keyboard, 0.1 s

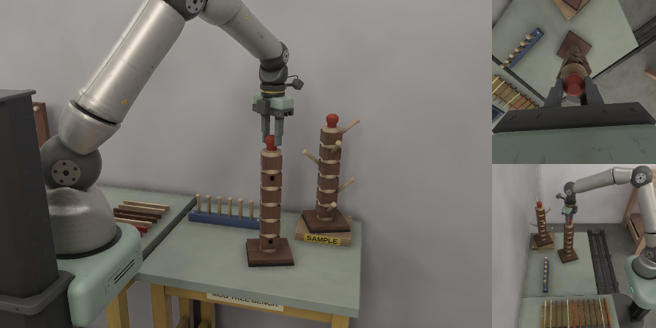R 72 315 1136, 0 100 0, 66 0 -76, 36. Base. Camera 1391, 0 32 95, 100 -1 0

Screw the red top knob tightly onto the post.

> e11 x2
